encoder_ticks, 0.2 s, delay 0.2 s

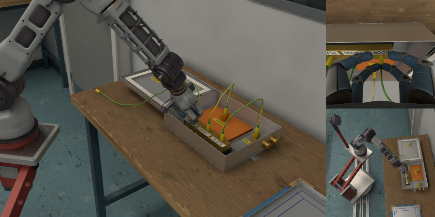R joints 83 32 107 41 25 -164, 430 -613 65, 32 -32 -89, 70 71 0, 30, tips 18 -23 130, 18 23 131, -18 10 143, -18 -8 143. Torso joints 404. Base. Camera -618 -659 758, 84 12 -54, 15 -99 2
2993,2411,3260,2515,2336,187,30,18,-23,130,18,23,131,-18,10,143,-18,-8,143,404,0,0,2048

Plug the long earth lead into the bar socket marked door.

2990,2423,3253,2486,2337,217,30,18,-23,130,18,23,131,-18,-10,136,-18,10,136,404,0,0,2048
